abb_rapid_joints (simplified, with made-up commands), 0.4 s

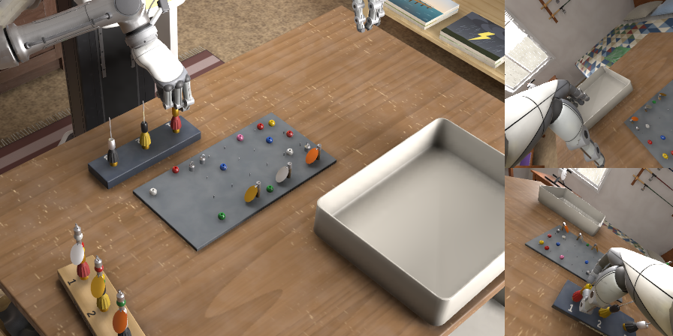R joints 71 66 -47 127 -113 85 -113, 519 -148 92, 1 7 -100, 99 13 2, 4, tips 17 37 122, 19 65 124, 7 48 74, -11 44 66. L joints 99 54 -56 100 77 -97 65, 678 135 323, 0 0 -100, -100 0 0, 104, tips 9 10 133, 25 -112 135, 6 -113 135, -11 -113 131. Torso joints 572. Camera 1686 -809 1203, -58 43 -69, 56 83 5
T_ROB_R: MoveAbsJ [71.1,66.4,-47.2,126.6,-112.6,84.7,-112.5], v10, fine, tool0;
T_ROB_R: g_MoveTo 3.6;
T_ROB_R: Set_thumb [17.4,36.7,122.1];
T_ROB_R: Set_index [18.8,65.3,123.9];
T_ROB_R: Set_middle [7.2,47.7,74.2];
T_ROB_R: Set_ring [-10.5,44.4,66.0];
T_ROB_L: MoveAbsJ [98.9,53.9,-55.5,100.3,77.0,-97.5,65.4], v10, fine, tool0;
T_ROB_L: g_MoveTo 103.7;
T_ROB_L: Set_thumb [8.8,10.0,133.1];
T_ROB_L: Set_index [24.9,-112.5,134.8];
T_ROB_L: Set_middle [6.5,-112.6,135.3];
T_ROB_L: Set_ring [-11.3,-113.2,131.3];
Set_torso [572.1];

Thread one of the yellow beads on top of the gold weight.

T_ROB_R: MoveAbsJ [71.1,66.4,-47.2,126.7,-112.7,84.7,-112.5], v10, fine, tool0;
T_ROB_R: g_MoveTo 11.2;
T_ROB_R: Set_thumb [16.3,31.2,122.1];
T_ROB_R: Set_index [17.8,70.8,123.9];
T_ROB_R: Set_middle [7.2,47.7,75.7];
T_ROB_R: Set_ring [-10.5,43.9,67.5];
